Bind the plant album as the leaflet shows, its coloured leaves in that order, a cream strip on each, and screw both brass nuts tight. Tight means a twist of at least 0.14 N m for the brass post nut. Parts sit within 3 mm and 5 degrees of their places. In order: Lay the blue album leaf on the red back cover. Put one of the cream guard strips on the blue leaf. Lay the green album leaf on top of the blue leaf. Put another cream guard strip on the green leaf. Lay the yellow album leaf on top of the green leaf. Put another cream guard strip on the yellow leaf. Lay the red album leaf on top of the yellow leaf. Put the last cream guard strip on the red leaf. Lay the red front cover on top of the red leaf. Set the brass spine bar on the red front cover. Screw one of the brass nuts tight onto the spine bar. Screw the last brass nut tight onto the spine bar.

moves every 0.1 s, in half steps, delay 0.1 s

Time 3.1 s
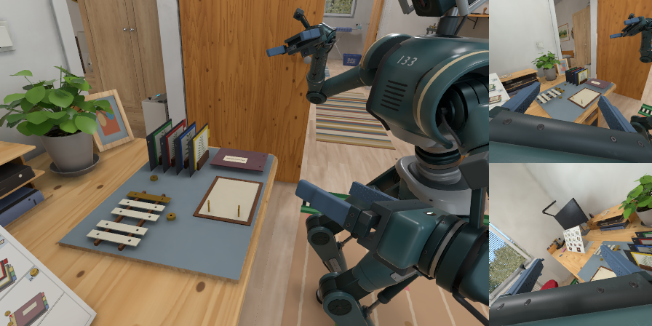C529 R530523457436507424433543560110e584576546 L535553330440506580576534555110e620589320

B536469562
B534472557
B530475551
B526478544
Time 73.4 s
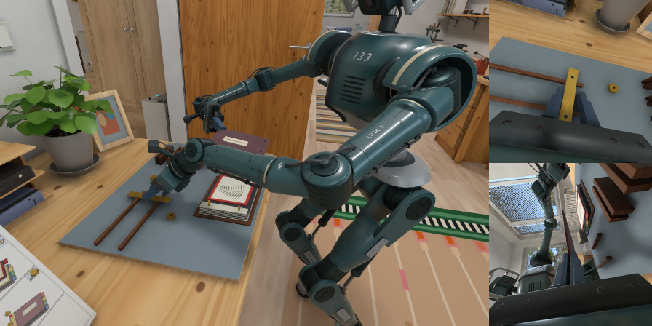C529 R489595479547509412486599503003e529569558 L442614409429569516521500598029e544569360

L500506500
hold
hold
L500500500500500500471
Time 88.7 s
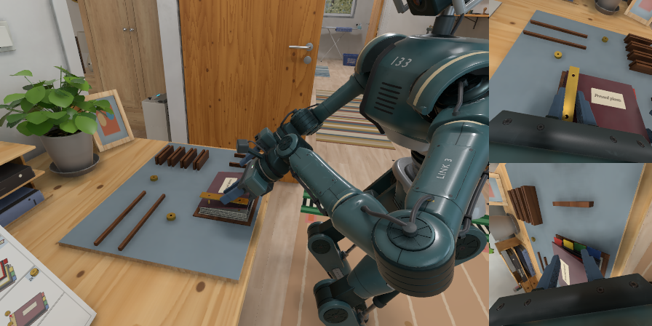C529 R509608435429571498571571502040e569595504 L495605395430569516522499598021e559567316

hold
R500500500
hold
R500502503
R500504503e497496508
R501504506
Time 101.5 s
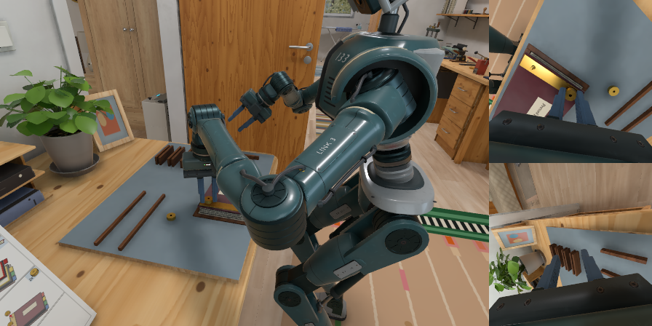C529 R498592485430571508570571492040e566586542 L485609397500600499402500482020e517564330

hold
L500502500502544501500
L500502500502590501500
L500502500500604500500
L500502500500604500500
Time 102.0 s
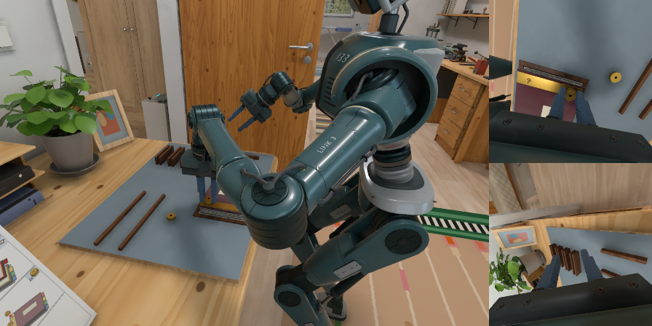C529 R498593485430571508570571492040e566586542 L485609397500600500403500525020e517563330

L500502500500604500500
L500502500500606500500
L500502500500606500500
L500502500500604500500
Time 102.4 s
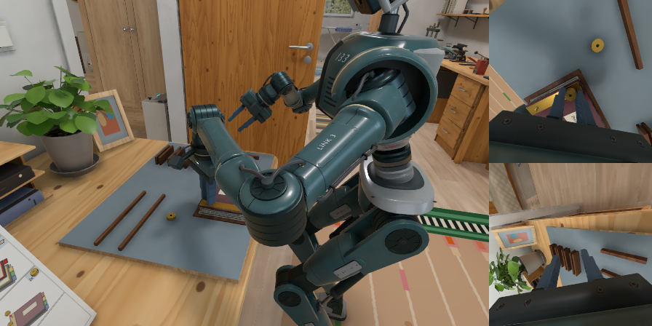C529 R498593485430571508570571492040e566586542 L484609397500600500451500587020e516562329

L500502500500604500500
L501502498502604501500
L501502498502604501500e500488497
L501502498500606500500
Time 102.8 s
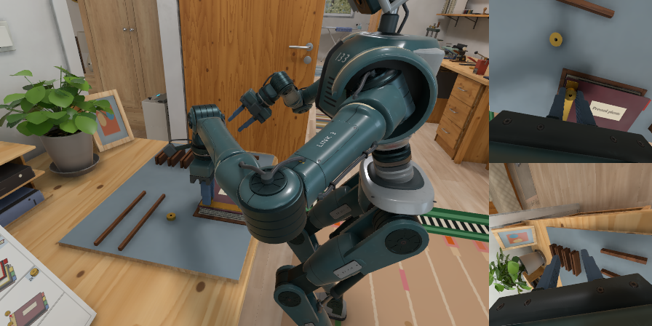C529 R498593486430571508570571492040e566586542 L484610397500600500528500596020e516560329

L501502498500606500500
L501502498500604500500
L501502498500604500500
L501502498500604500500
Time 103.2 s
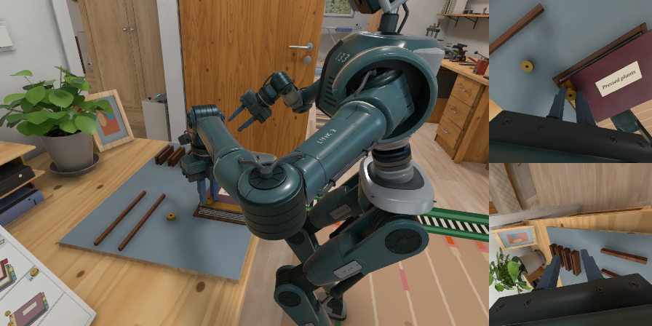C529 R498593485430571508570571492040e566586542 L485610397500600500589500546020e515558329

L501502498500604500500
L501502498499604502500
L501502498499606502500
L501502498500606500500e498486496
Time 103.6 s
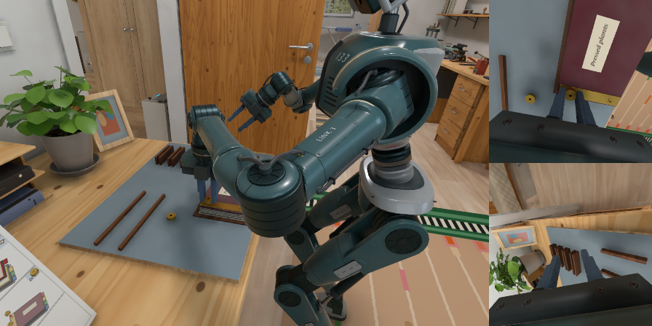C529 R498593485430571508570571492040e566586542 L485610397500600500595500468020e515557329

L501502498500604500500
L500502500500604500500
L500502500500604500500
L500502500500606500500
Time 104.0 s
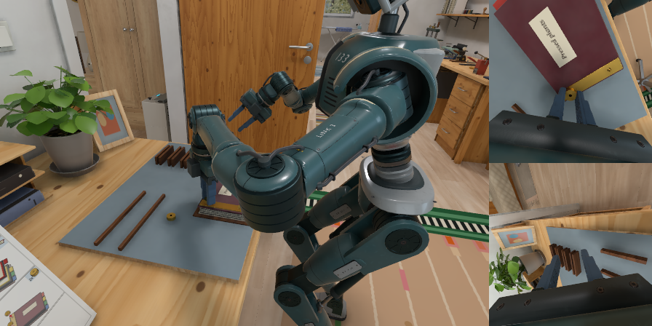C529 R498593485430571508570571492040e566587542 L485610397500600500543500410020e514555328

L498502499500606500500
L498502499500604500500
L500502500500604500500
L500502500500602500500
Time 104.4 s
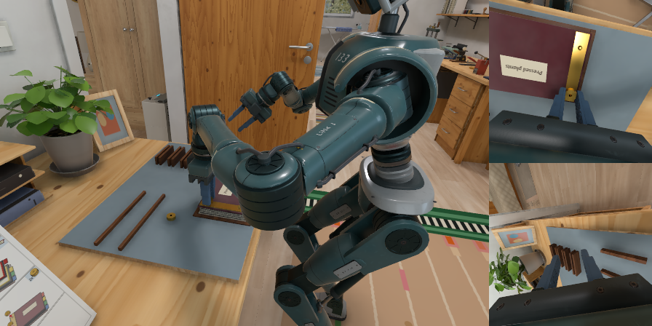C529 R498592485430571508570571492040e566587542 L485610397500600500464500407020e514554328

L500502500500592500500
L500502500500574500511
L500502500500542500500
L500502500500514500500
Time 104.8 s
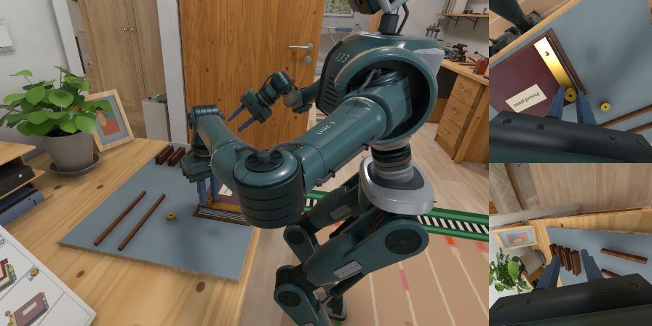C529 R498593485430571508570571492040e566587542 L485610397500600500417500445027e514553328

hold
hold
hold
L499500502500456500500
L499500502500412500500
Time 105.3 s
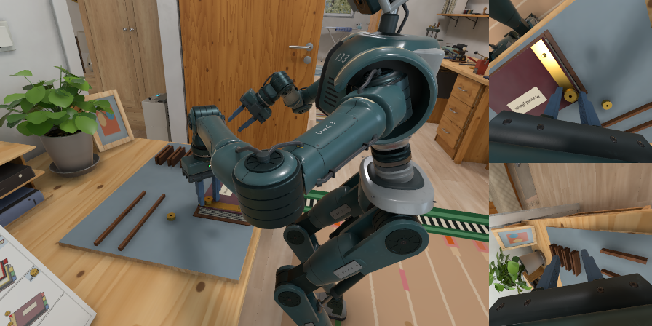C529 R498593485430571508570571492040e566587542 L485610397500600500418500443031e514553328

L500500500500396500500e501498498
L500500500500396500500
L500498500500396500500
L500500500500396500500
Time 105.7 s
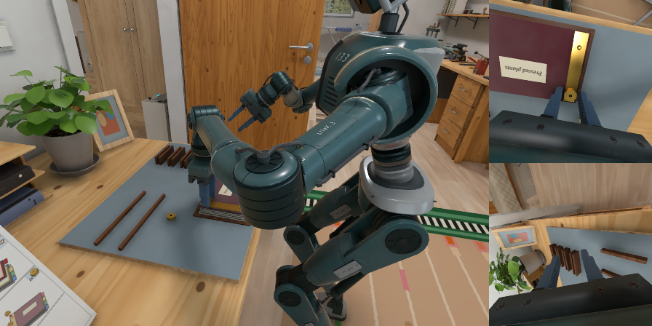C529 R498592485430571508570571492040e566586542 L485610397500600500482500402031e514553328

L500500500500396500500
L500500500500396500500
L500500500500396500500
L500500500500396500500
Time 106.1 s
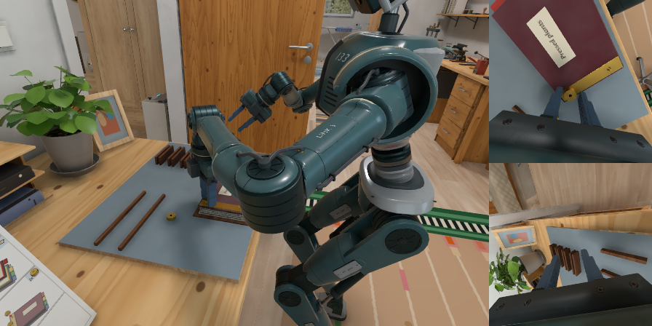C529 R498593485430571508570571492040e566586542 L485610397500600500558500418031e515555328

L500500500500394500500
L500500500500394500500
L500500500500396500500
L500502500500396500500e500500500
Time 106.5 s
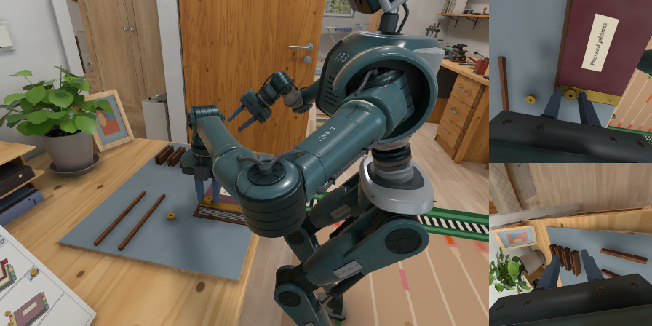C529 R498593485430571508570571492040e566586542 L485610397500600500599500485031e515557329

L500500500500396500500
L498498499500396500500
L500500500500396500500
L500500500500396500500
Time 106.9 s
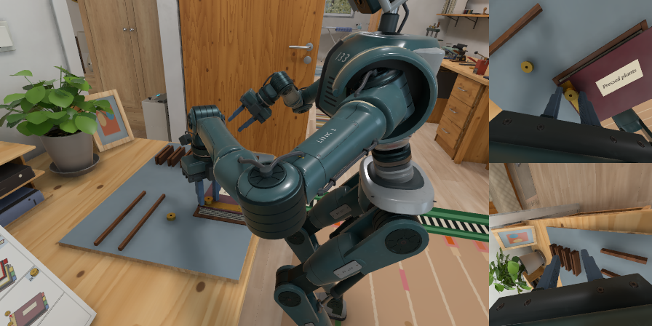C529 R498593485430571508570571492040e566586542 L484610397500600500579500561031e515557329

L500502500500396500500
L500500500500396500500
L500500500501396498500
L500500500500396500500
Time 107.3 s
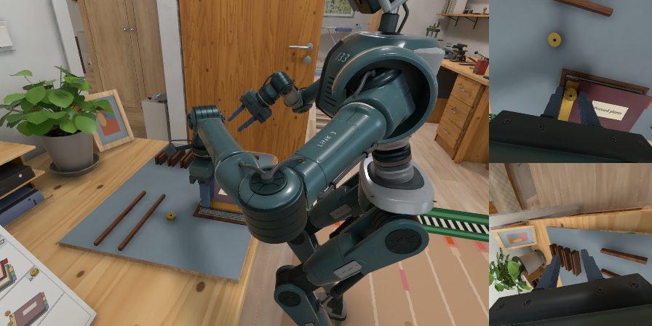C529 R498593485430571508570571492040e566586542 L485610397500600500512500599031e516560329

L500500500498396499500
L502500501498396499500e499504502
L500500500500394500500
L500500500500394500500
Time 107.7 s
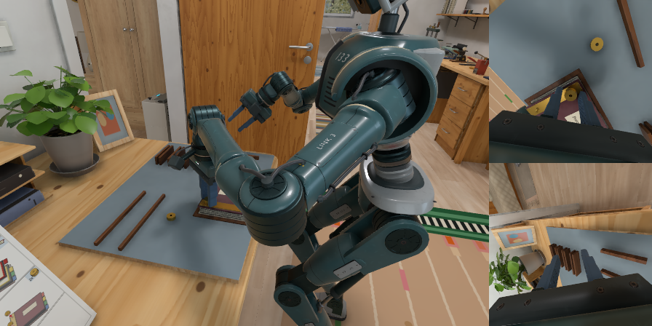C529 R498593485430571508570571492040e566586542 L485610397500600500437500577031e516561329

L500500500500396500500
L500500500500398500500
L500500500500410500500
L500502500500426500500
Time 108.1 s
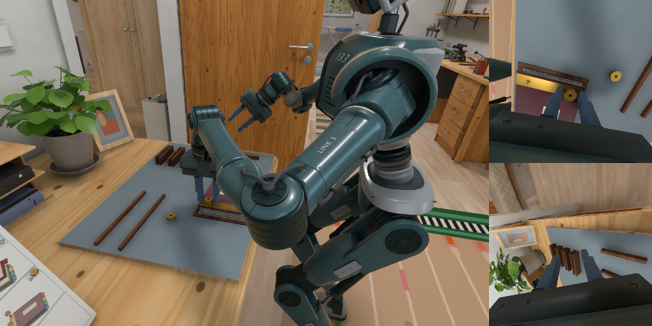C529 R498593485430571508570571492040e566586542 L485610397500600500401500510031e517563330

L500500500500456500500
hold
hold
L500500500500502500469
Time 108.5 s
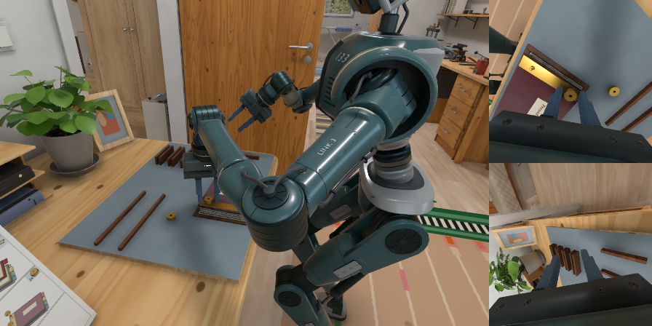C529 R498593485430571508570571492040e566586542 L485610397500600500401500483031e517565330

hold
hold
hold
hold
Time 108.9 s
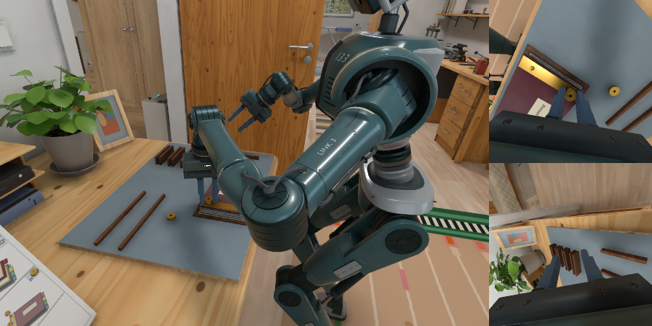C529 R498593485430571508570571492040e566586542 L485610397499600500401499484021e517565330

hold
L500500500500544500500
L500500500500588500500
L500500500500602500500
L500500500500604500500
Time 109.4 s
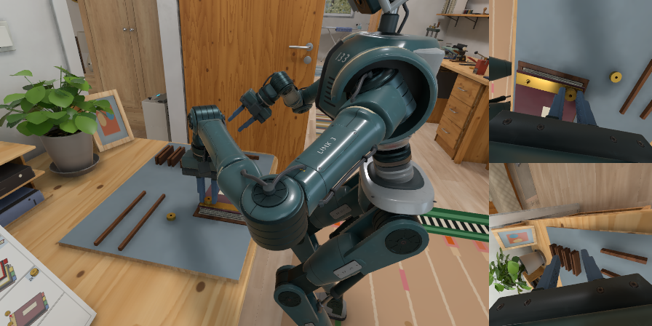C529 R498593485430571508570571492040e566586542 L485610397500600500403500526021e517564330

L500500500500606500500e495484497
L500500500500604500500
L500500500500604500500
L500500500500604500500
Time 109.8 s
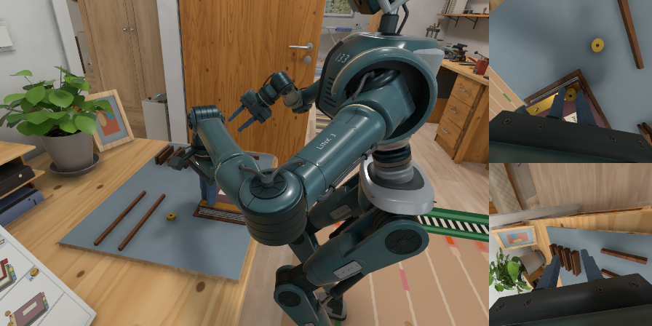C529 R498593486430571508570571492040e566587542 L485610397500600500452500588021e516561329

L500500500500604500500
L500500500500604500500
L500500500500604500500
L500500500500604500500
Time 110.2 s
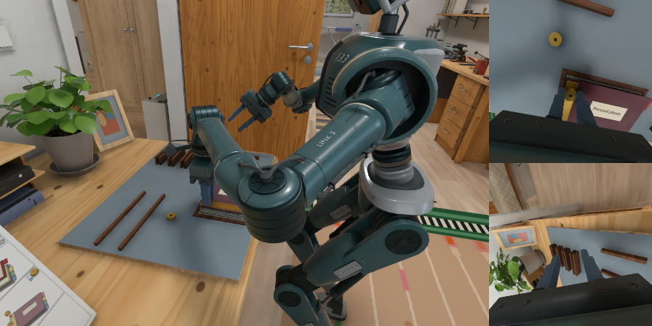C529 R498593485430571508570571492040e566587542 L485610397500600500529500596021e516560329

L501500498500604500500
L501500498500606500500
L501500498500606500500
L500500500500604500500
